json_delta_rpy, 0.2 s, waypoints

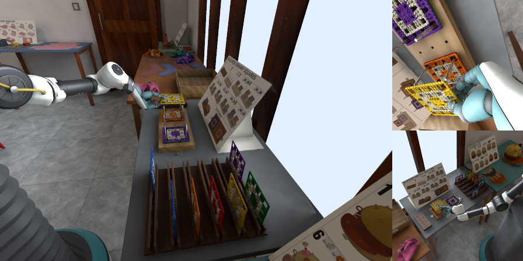R 639 -293 109, 82 -55 -13, -12 7 -99, 1, tips 15 38 124, 23 54 125, 7 54 125, -10 43 56, -22 42 51. Base. Camera -1 -700 445, 78 29 -56, 37 -93 3

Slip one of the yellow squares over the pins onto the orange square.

{"arm": {"position": {"x": 0.3, "y": -0.8, "z": -9.7}, "rotation": {"roll": 0.0, "pitch": -0.2, "yaw": -0.3}, "grip": 0.00, "thumb": {"thumb_x": 0.9, "thumb_y": 13.5, "thumb_z": -4.7}, "index": {"index_x": -1.1, "index_y": -5.3, "index_z": -1.9}, "middle": {"middle_x": -1.1, "middle_y": -7.6, "middle_z": -3.8}, "ring": {"ring_x": -0.2, "ring_y": -0.6, "ring_z": 0.6}, "little": {"little_x": 0.5, "little_y": -0.4, "little_z": 0.4}}, "base": {"forward": -0.8, "left": -0.4, "turn_left": 0.0}}
